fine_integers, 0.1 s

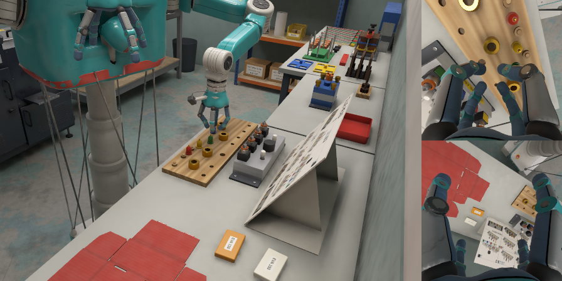R 416 -199 1242, 0 0 -100, 0 100 0, 126, tips 0 -73 123, 72 0 123, 0 72 123, -72 0 123. L 369 177 921, 1 0 -100, -84 -55 -1, 26, tips 0 20 123, 20 0 123, 0 -20 123, -20 0 123. Base. Camera 1009 -571 1434, -57 65 -50, 73 68 6
41623,-19903,124168,0,-31393,-7,12610,0,-7255,12322,7237,0,12328,0,7236,12329,-7237,0,12328,36900,17675,92090,-27593,14965,-157,2628,0,1994,12318,1978,0,12323,0,-1974,12342,-2016,0,12323,0,0,0

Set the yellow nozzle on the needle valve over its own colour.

41630,-19904,124167,1,-31403,-7,12610,0,-7253,12323,7235,0,12329,0,7235,12329,-7235,0,12329,32996,17369,89621,-26130,17373,-83,2629,0,2059,12351,2014,0,12330,0,-2021,12350,-2024,0,12356,-14,0,0
